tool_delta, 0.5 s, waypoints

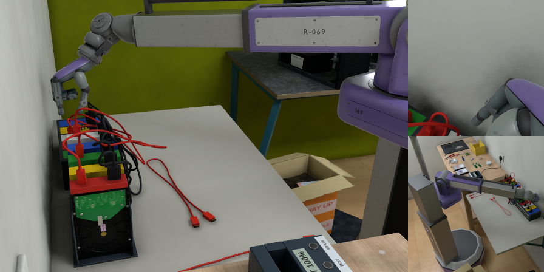R -329 455 1096, 9 93 -37, -94 -4 -33, 12, tips 15 25 122, 15 70 123, 6 34 84, -8 31 76, -18 32 68. Base. Camera 604, 1 43 90, 100 -2 0

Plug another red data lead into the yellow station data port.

R504490483500500500494t500504500i500495499m500502503r500500501l500500502 B500500500
